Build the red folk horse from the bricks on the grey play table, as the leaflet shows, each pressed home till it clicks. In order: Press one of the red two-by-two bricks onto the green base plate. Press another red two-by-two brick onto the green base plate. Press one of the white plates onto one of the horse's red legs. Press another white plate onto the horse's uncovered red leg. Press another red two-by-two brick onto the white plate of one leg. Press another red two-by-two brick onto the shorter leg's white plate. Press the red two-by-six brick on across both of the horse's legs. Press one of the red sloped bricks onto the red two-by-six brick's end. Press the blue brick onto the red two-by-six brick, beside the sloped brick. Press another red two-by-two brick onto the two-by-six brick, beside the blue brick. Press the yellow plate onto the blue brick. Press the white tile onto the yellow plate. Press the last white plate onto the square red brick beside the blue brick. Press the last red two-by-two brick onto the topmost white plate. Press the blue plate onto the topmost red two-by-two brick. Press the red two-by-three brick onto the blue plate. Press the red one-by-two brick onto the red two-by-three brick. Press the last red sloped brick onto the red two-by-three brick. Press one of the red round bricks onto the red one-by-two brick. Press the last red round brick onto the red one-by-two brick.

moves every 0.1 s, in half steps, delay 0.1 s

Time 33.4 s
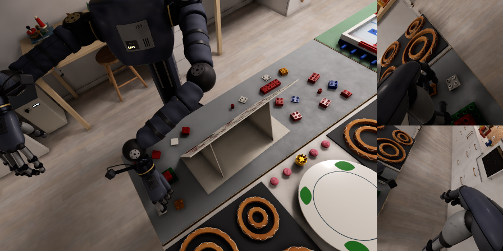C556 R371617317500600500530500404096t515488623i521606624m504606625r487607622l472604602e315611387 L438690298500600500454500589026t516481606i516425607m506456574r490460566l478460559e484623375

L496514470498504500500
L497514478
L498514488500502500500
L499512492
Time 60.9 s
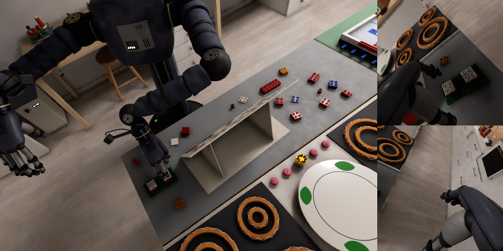C556 R371617317500600500530500404096t515488623i521606624m504606625r487607622l472604602e315611387 L437675328500600500446500584076t516497625i523407626m506404625r490460566l478461560e499609376

L522400481500496500500t499492500i500512500m500512500
L528402472500496500500i500501500m500501500
L535406463502496500500t500491500i500501500m500500499r500500499l501500499
L541412458500496500500t500498500i500503500m500504500r500500501l501500500
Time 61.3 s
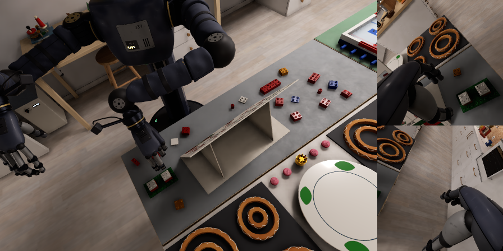C556 R371617317500600500530500404096t515488623i521606624m504606625r487607622l472604602e315611387 L442653323500600500444500583059t515488624i523414625m506414625r490460566l478461560e502598378

L544416455500496500500i500503500m500503500r499500500e512460511
L550420455500494500500t500496500i500505500m500505500r500500498l500500498e508456511
L556422456500492498500t500501500i501500500m500500501r500500501l499500500e508464511
L568430464500492498500t500496500i500502500m500502500r500500499l500500499e518474514
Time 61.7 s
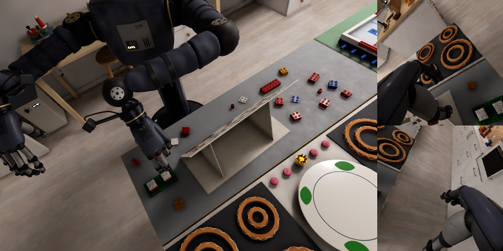C556 R371617317500600500530500404096t515488623i521606624m504606625r487607622l472604602e315611387 L452635313500600500441500581051t515484624i523418625m506418625r490460565l479461559e504589380

L579438473498492500500t500504500i500502500m500502500r500500501l500500501e531478518
L591452487498490500500t500503500e546484524
L599462500500490500500i500501500r500500501e552488527
L601474512500490500500e559494530
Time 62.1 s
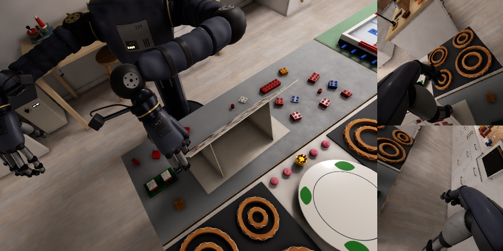C556 R371617317500600500530500404096t515488623i521606624m504606625r487607622l472604602e315611387 L471622309500600500435500576051t515486624i524420625m506419625r490460566l478461559e513585385

L602486520500488500500e564498536
L603494526500486500500
L601500532500484500500
L600504537500484498500
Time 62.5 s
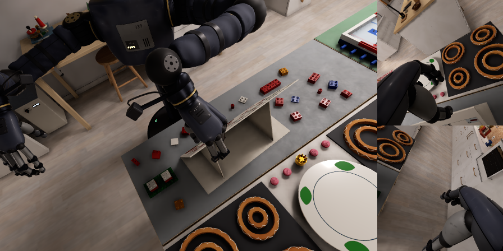C556 R371617317500600500530500404096t515488623i521606624m504606625r487607622l472604602e314611387 L493619313500600500428500570052t515487624i524420625m506420625r490460566l478461559e528586394

L598506537500482498500
L598506537500482500500e551506547
L598508537500480500500
L598506537500478500500
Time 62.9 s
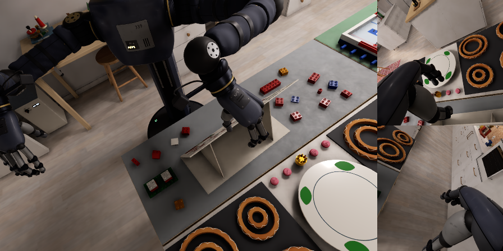C556 R371617317500600500530500404096t515488623i521606624m504606625r487607622l472604602e315611387 L515621321500600500420500560052t515487624i524420625m506420625r490460566l478461559e540589405

L598506537502478500500
L598508537502478500500
L598508539500476500500e533510546
L597512541500476500500e528508543
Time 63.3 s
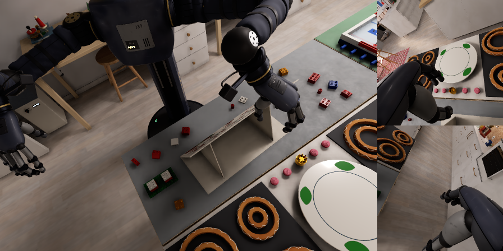C556 R371617317500600500530500404096t515488623i521606624m504606625r487607622l472604602e314611387 L537623330500600500411500545052t515487624i524420625m506420625r490460566l478461559e548592415

L595514543500474498500e526514541
L593520546500472498500e524516539
L589528548500472500500
L584534553500472500500
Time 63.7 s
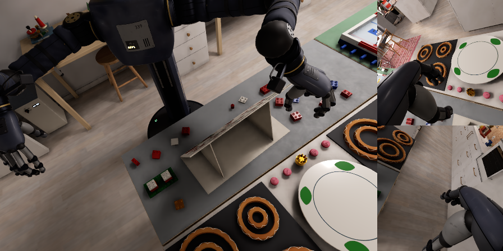C556 R371617317500600500530500404096t515488623i521606624m504606625r487607622l472604602e315611387 L557626339500600500403500526052t515487624i524420625m506420625r490460566l478461559e553596424

L581538557502472500500
L575542558502470500500
L571548561500470500500
L565554564500470498500
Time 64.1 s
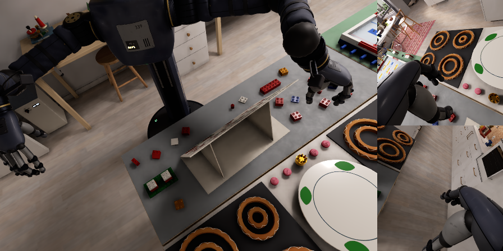C556 R371617317500600500530500404096t515488623i521606624m504606625r487607622l472604602e315611387 L577637354499600500400499501052t515487624i524420625m506420625r490460566l478461559e557601434

L559558564500468498500
L553562565500468500500
L552564566500468500500
L550564566500466500500
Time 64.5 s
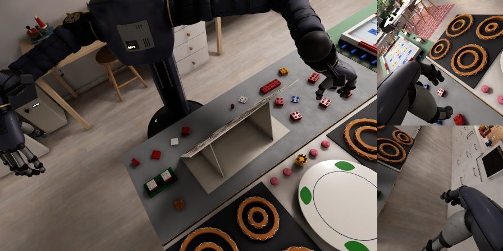C556 R371617317500600500530500404096t515488623i521606624m504606625r487607622l472604602e315611387 L588649366500600500402500480052t515487624i524420625m506420625r490460566l478461559e560606443

L548564566500466500500
L548566566500466500500
L547570564502466500500
L545572560500468500500
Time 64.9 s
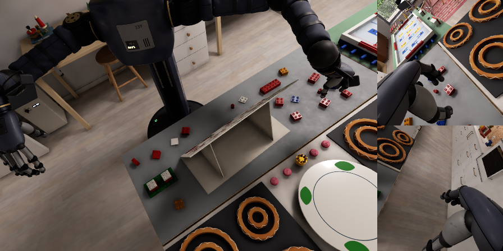C556 R371617317500600500530500404096t515488623i521606624m504606625r487607622l472604602e315611387 L600665382500600500412500453052t515487624i524420625m506420625r490460566l478461559e561609449

L542574557500468500500
L533574546500468500500
L522570529500472500500
L510558515500482500500
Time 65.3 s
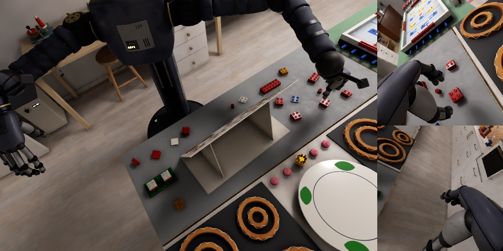C556 R371617317500600500530500404096t515488623i521606624m504606625r487607622l472604602e315611387 L607682392500600500425500433052t515487624i524420625m506420625r490460566l478461559e561611448

L503542504500490498500e499500478
L500522500
L500504500500498500500
hold
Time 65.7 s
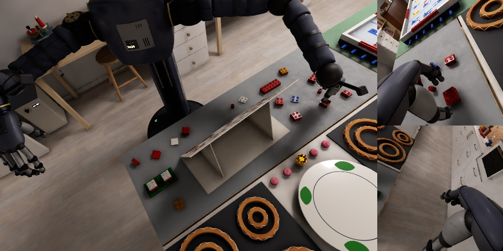C556 R371617317500600500530500404096t515488623i521606624m504606625r487607622l472604602e314611387 L608687393500600500429500430052t515487624i524420625m506420625r490460566l478461559e560611445

hold
L500514498t500496500i500504500m500504500
L500528498t500495500i500505500m500505500
L500532498t500495500i500505500m500505500
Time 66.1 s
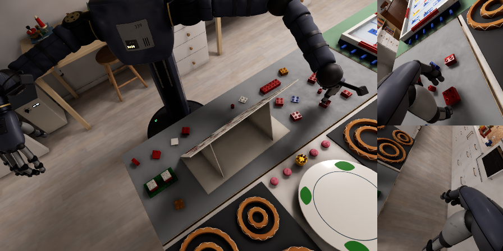C556 R371617317500600500530500404096t515488623i521606624m504606625r487607622l472604602e314611387 L608690393500600500429500430046t515484624i524423625m506423625r490460566l478461559e560611444

L500530500t500496500i500505500m500505500
L500522500t500496500i500505500m500505500
L500510500t500496500i500505500m500505500
L500502500t500496500i500505500m500505500
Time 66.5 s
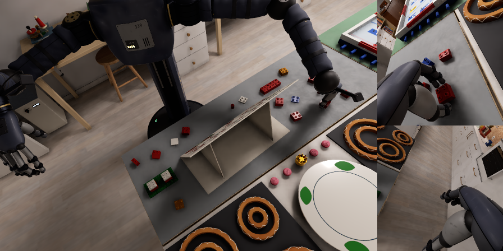C556 R371617317500600500530500404096t515488623i521606624m504606625r487607622l472604602e314611387 L608695393500600500429500430035t515479625i524429625m506429625r490460566l478461559e559613441

L500500500t500496500i500505500m500505500
Lt500495500i500505500m500505500
Lt500500499i500506500m500505500
Lt500495499i500502499m500502499
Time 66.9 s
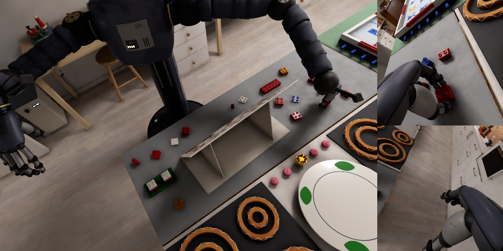C556 R371617317500600500530500404096t515488623i521606624m504606625r487607622l472604602e314611387 L608695393500600500429500430029t515477625i524433626m506433626r490460566l478461559e559613441

Lt501486497i499505498m500504498r500500498l501500498
Lt502478495i499507498m500506497r500500497
Li499509498m500508497l501499497
Lt502480494i499511497m499510496r500500497
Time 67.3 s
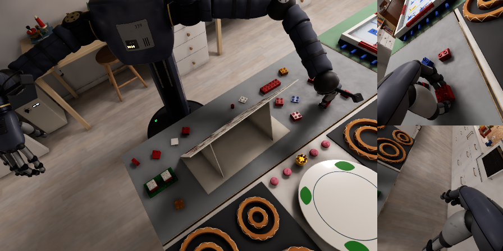C556 R371617317500600500530500404096t515488623i521606624m504606625r487607622l472604602e314611387 L608695392500600500429500430027t515475624i524433626m507433625r490460564l479461558e559613441

Lr500500497l501500498
Li498511497r500500497l500500498
L500498500r500500497l500500498
L500494500
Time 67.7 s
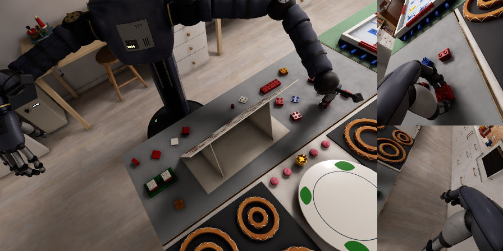C556 R371617317500600500530500404096t515488623i521606624m504606625r487607622l472604602e314611387 L608695392500600500429500430026t515475624i524434625m506434625r490460561l479460555e559613441

L500476500r500499497l500499498
L500454500500504500500
L495428497500512500500
L490410489500518500500r500499498l500499498
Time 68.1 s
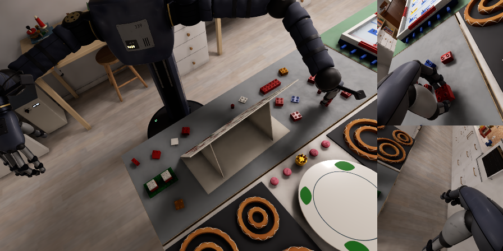C556 R371617317500600500530500404096t515488623i521606624m504606625r487607622l472604602e314611387 L608686392500600500426500433026t515475624i523434625m506434625r490459558l479459553e560611446

L480408472500520500500
L467416452500520500500
L457428435502522500500r499498499
L449440426502522500500
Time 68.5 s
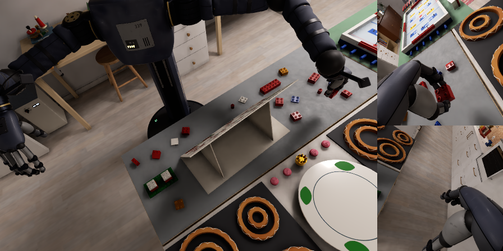C556 R371617317500600500530500404096t515488623i521606624m504606625r487607622l472604602e314611387 L601667383500600500416500445026t515475624i523434625m506434625r490458556l478458551e560609447

Re500500498 L447450423500522500500e491482453
L445458421500520500500
L442462419500520500500
L440466417500522500500
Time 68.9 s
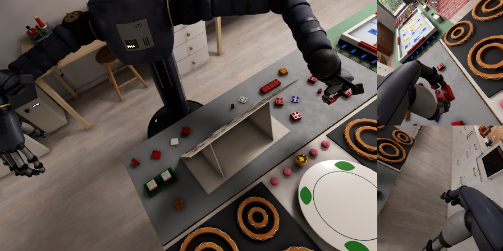C556 R371617317500600500530500404096t515488623i521606624m504606625r487607622l472604602e314611387 L591658368500600500410500457026t515475624i523434625m506434625r490457556l478458551e558605435

L438468418500522500500e479484438
L437470422500522500500e477480439
L433470425498522500500e476482443
L429474427498522500500e472480441
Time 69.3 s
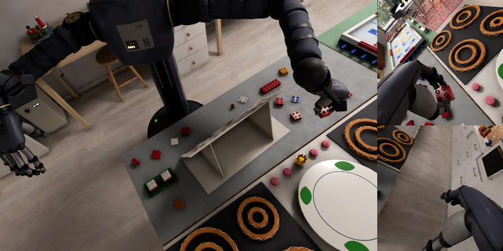C556 R371617317500600500530500404096t515488623i521606624m504606625r487607622l472604602e315611387 L577651350501600500404501473026t515475624i523434625m506434625r490457556l478458551e553601423

L426476430500520500500
L422476432500520500500
L418480435500522500500
L417482439500522500500
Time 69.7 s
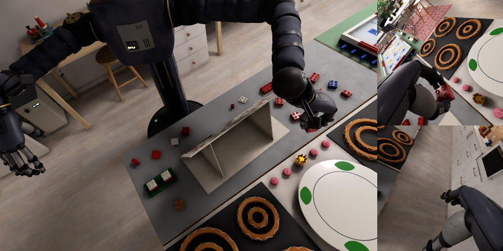C556 R371617317500600500530500404096t515488623i521606624m504606625r487607622l472604602e315611387 L558646333501600500400501491026t515475624i523434625m506434625r490457556l478458551e546598410

L413482441498522500500
L411484444498522500500
L410486446500520500500e455488454
L408488448500520500500e451484452
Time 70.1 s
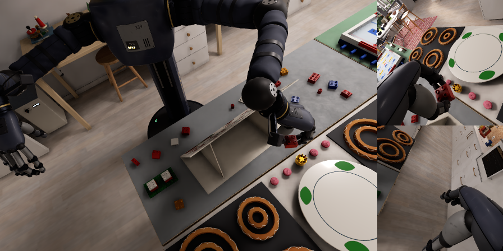C556 R371617317500600500530500404096t515488623i521606624m504606625r487607622l472604602e315611387 L541642321501600500400501505026t515475624i523434625m506434625r490457556l478458551e537596399

L406488450500522500500e450486457
L406488450500522502500t501480495m500510497
L408486450500520500500
L408488450500520500500
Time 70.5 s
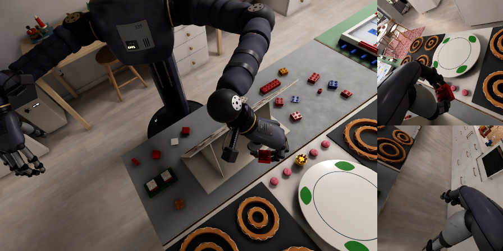C556 R371617317500600500530500404096t515488623i521606624m504606625r487607622l472604602e315611387 L520640310500600500402500521026t515475624i523434625m506434625r490457556l478458551e524594389

L408488450498520500500
L406488450498520500500e426490462
L407490452500520500500
L405490455500520500500
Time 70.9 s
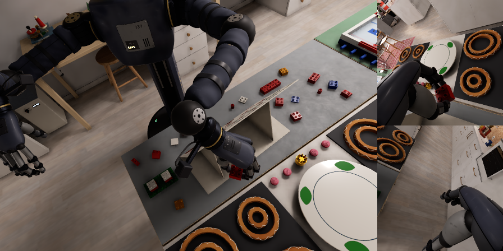C556 R371617317500600500530500404096t515488623i521606624m504606625r487607622l472604602e315611387 L500637299501600500407501536026t515475624i523434625m506434625r490457556l478458551e508593381

L402496461498520500500
L399502470498520500500
L399510482500520500500
L398516494500520500500e442504490
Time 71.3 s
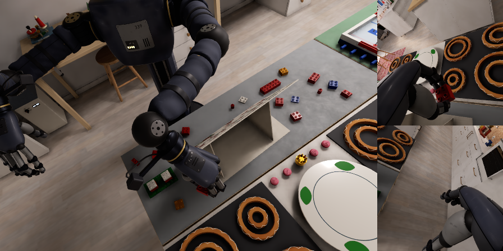C556 R371617317500600500530500404096t515488623i521606624m504606625r487607622l472604602e315611387 L478637291500600500413500550026t515475624i523434625m506434625r490457556l478458551e491595376

L398524508498520500500
L402532520498518500500
L410540533500518500500
L417546544500518500500
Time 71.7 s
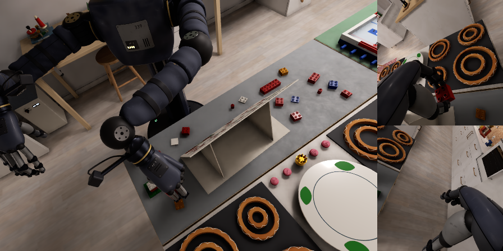C556 R371617317500600500530500404096t515488623i521606624m504606625r487607622l472604602e315611387 L454644295501600500422501563026t515475624i523434625m506434625r490457556l478458551e484597375

L424550551500518500500e502514498
L429554552500518500500e498512498
L430562550500518502500
L434570548502518502500
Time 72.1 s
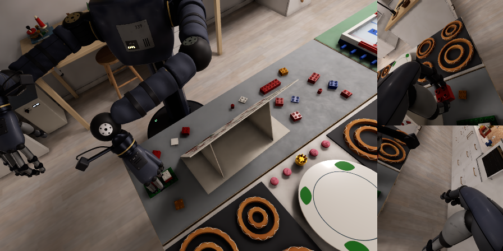C556 R371617317500600500530500404096t515488623i521606624m504606625r487607622l472604602e315611387 L439655305501600499431502572026t515475624i523434625m506434625r490457556l478458551e484601374

L447578540502518500500
L458586532500518500500
L474588520500516500500e496542501
L489582508500514500500e496536501
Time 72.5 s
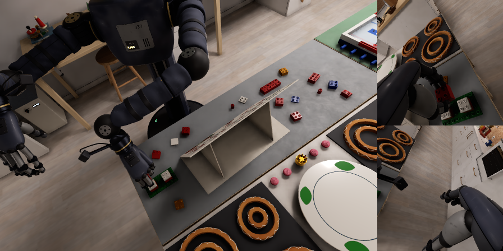C556 R371617317500600500530500404096t515488623i521606624m504606625r487607622l472604602e315611387 L428673313501600500441501581026t515475624i523434625m506434625r490457556l478458551e482610374

L498560502500510502500
L502538500500506502500
L502518500
L500508500
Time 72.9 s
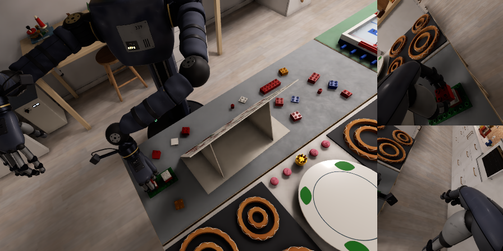C556 R371617317500600500530500404096t515488623i521606624m504606625r487607622l472604602e315611387 L428684313500600500446500584026t515475624i523434625m506434625r490457556l478458551e482615374

hold
L500502500
hold
L502502500
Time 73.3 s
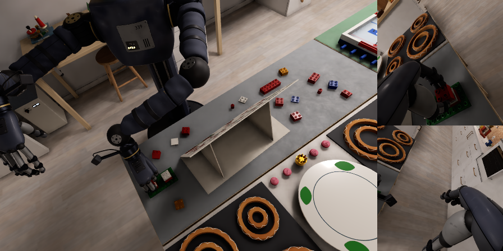C556 R371617317500600500530500404096t515488623i521606624m504606625r487607622l472604602e315611387 L427685313500600500446500584026t515475624i523434625m506434625r490457556l478458551e482615374

hold
hold
hold
L500502502t504470490i498515495m499514494r500500501
L501504504t504465486i498518493m499517492
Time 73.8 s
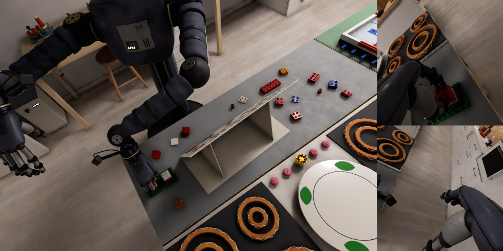C556 R371617317500600500530500404096t515488623i521606624m504606625r487607622l472604602e315611387 L428686313500600500446500584026t515475624i523434625m506434625r490457556l478458551e482616374

L501504504t504464486i498520493m499518492
L500504502498500500500
L500506500r500500499
L500508500t505463485
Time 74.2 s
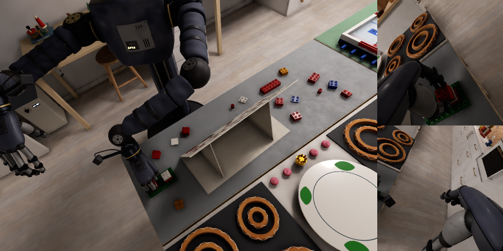C556 R371617317500600500530500404096t515488623i521606624m504606625r487607622l472604602e315611387 L428687313500600499446501584025t515475624i524435625m505435625r490457556l478458551e482616374

L500512500
L500520500502500500500
L500526500
L500528500502500502500
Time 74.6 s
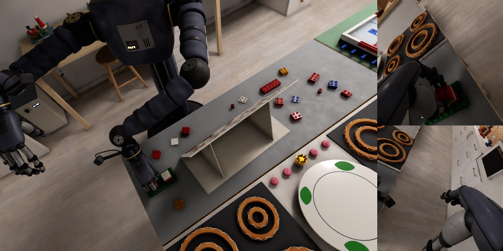C556 R371617317500600500530500404096t515488623i521606624m504606625r487607622l472604602e315611387 L428688313500600499446501584025t514475624i524435625m505435625r490457556l478458551e482617374

L500530500
L500528500
L500520500
L500512502
